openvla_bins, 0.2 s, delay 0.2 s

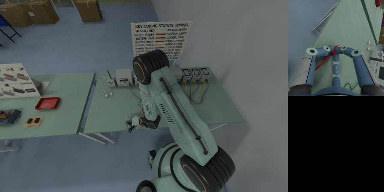R -123 205 745, -72 22 66, -11 -97 21, 10, tips 0 -15 145, 6 4 142, -13 9 145. Base. Head -11 56. Camera 767, 0 -55 -83

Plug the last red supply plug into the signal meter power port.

121 90 142 130 147 160 0 128 128 128 128 128 128 128 128 128 128 128 128 128 128
